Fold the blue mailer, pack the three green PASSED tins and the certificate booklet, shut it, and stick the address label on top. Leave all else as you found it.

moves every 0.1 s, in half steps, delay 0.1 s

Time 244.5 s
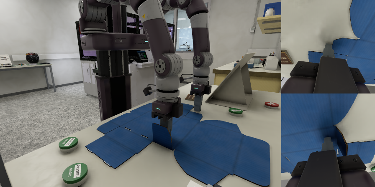C516 R519568354500600500436500423000e494451382 L566568408500600500436500423000e554444431

R497512503 L496508496
R497510503 L493504495
L493500495
L495496494
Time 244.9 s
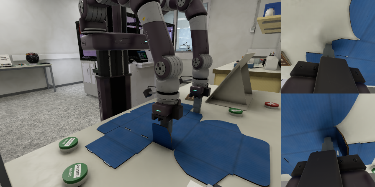C516 R519569354500600500436500423000e494453382 L565569407500600500436500423000e553447430

L495492494500502500500
L495484494
L493476493
L492472491
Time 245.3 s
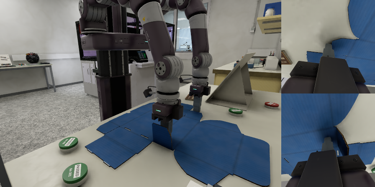C516 R519569353500600500436499423000e494453382 L564566407500600501436501423000e553444430

L492468488
R498512504 L489466485
L485464481
L481466477
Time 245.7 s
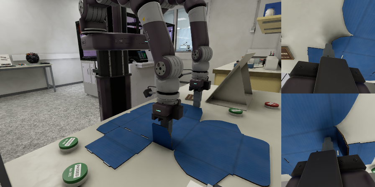C516 R519569353500600499436499423000e494453382 L563560405500600501436501424000e552440430

L480472475
L477478472
L474486469
L470494465
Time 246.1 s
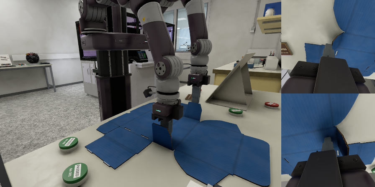C516 R519569353500600500436499423000e494454382 L559554400500600501436501423000e548435429

L469498466
L468504465
L469508463
L470514465
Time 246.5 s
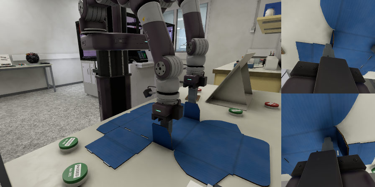C516 R519569353500600500436500423000e494453382 L553555392500600500436500424000e543436426

L470520468
L474526472
L478532476
L485534481
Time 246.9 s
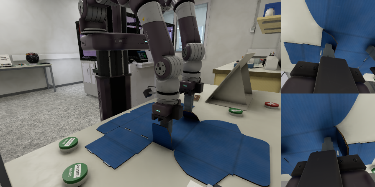C516 R519569353500600500436500423000e494453382 L547560386500600501436500424000e538443423

L489532488
L493524493
L497512497
L499486499
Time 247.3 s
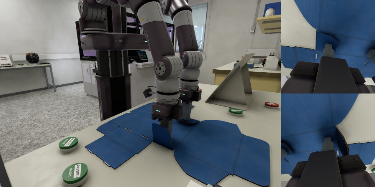C516 R519569353500600500436500423000e494453382 L545566383500600500435500424000e536451422

L499454499
L497434497
L497428497
R498498504 L499440499
